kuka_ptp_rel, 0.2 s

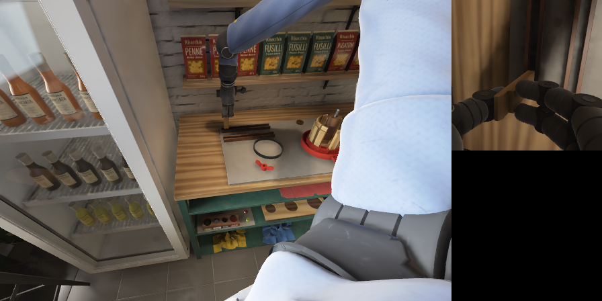R joints -41 136 20 105 -49 9 -14, 789 -518 136, 22 -12 -97, -87 43 -25, 7, tips 0 -33 177, 15 -3 169, -15 -3 168. Torso joints 617. Base. Camera 125 -55 638, 60 -41 -68, -57 -82 0

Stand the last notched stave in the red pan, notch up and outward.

PTP_REL {A1 3.90, A2 -1.33, A3 -1.15, A4 2.19, A5 -1.95, A6 0.60, A7 0.59}
GRIP(0.0)
